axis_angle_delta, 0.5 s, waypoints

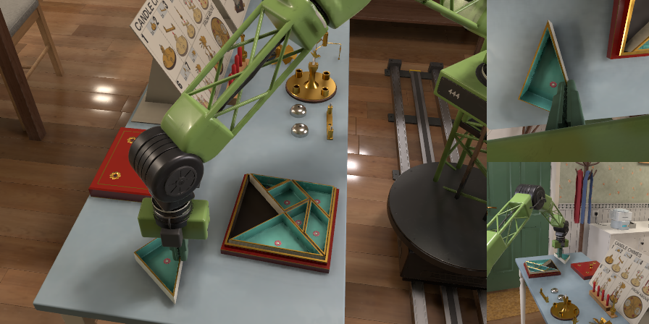R 1050 23 817, 0 0 -100, -80 59 0, 2. Base. Camera 1245 539 1574, -39 -61 -69, -84 55 -1

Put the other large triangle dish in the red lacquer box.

position: -1.4 -0.3 4.9; rotation: 0.00 0.00 -1.00 21.8; gripper: 0.0
base: 0.0 0.0 0.0
